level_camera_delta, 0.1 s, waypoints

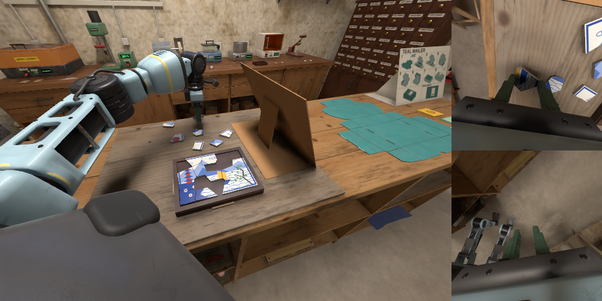R 346 285 -14, 0 100 0, 99 0 -14, 25. L -123 328 608, -3 100 1, 21 2 -98, 47. Base. Head 38 41. Camera 388, 0 66 75, 100 0 0

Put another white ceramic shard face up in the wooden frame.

R500500501499500500500 L515489442500499499490 B500500500 E499500
